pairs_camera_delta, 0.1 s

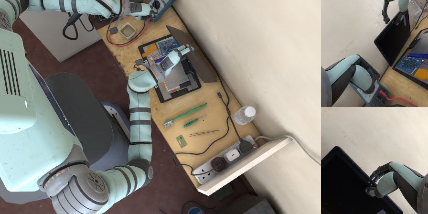R 92 -187 1155, 72 -34 60, 44 -44 -78, 24, tips 12 21 104, 20 58 106, 5 57 105. L -30 -325 1244, 41 12 90, -90 19 38, 0, tips 18 -37 68, 15 -40 105, 5 -37 62. Base. Camera 1242, 0 -19 -98

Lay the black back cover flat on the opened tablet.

R: position x=+0 y=-1 z=+0 grip=-10 thumb thumb_x=+0 thumb_y=+5 thumb_z=+0 index index_x=+0 index_y=-5 index_z=+0 middle middle_x=+0 middle_y=-5 middle_z=+0 | L: position x=+0 y=+0 z=+0 rotation rx=-0.1 ry=+0.0 rz=+0.0 thumb thumb_x=+0 thumb_y=+0 thumb_z=+0 index index_x=+0 index_y=+0 index_z=+0 middle middle_x=+0 middle_y=+0 middle_z=+0 | base forward=+0 left=+0 turn_left=+0.0
